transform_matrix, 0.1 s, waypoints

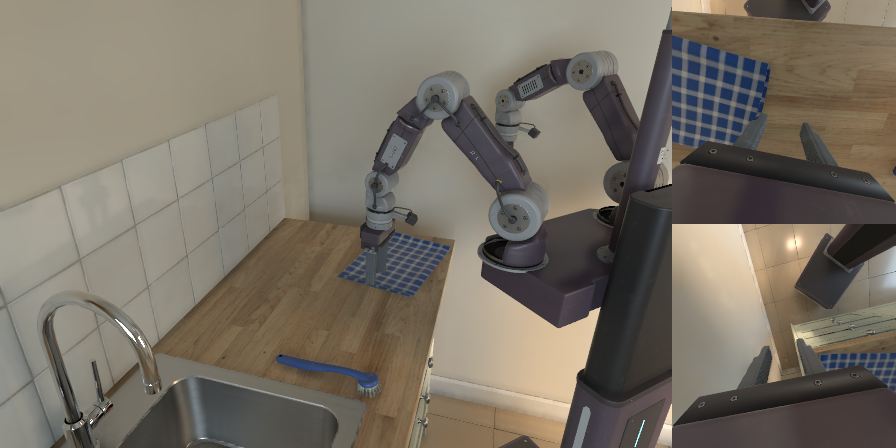R 455 -154 200, 0 -1 -100, -70 71 0, 44. L 341 363 78, 3 2 -100, -58 81 0, 58. Camera -604 945 744, 81 -40 -43, -45 -89 -1
right matrix: -0.711 -0.703 0.000 0.455 -0.703 0.711 -0.006 -0.154 0.005 -0.004 -1.000 0.200; gripper: 0.044
left matrix: -0.813 -0.582 0.029 0.341 -0.581 0.814 0.023 0.363 -0.037 0.002 -0.999 0.078; gripper: 0.058

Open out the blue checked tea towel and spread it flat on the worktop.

right matrix: -0.711 -0.703 -0.002 0.454 -0.703 0.711 -0.006 -0.154 0.005 -0.003 -1.000 0.200
left matrix: -0.830 -0.557 0.013 0.395 -0.557 0.830 0.005 0.319 -0.013 -0.003 -1.000 0.071
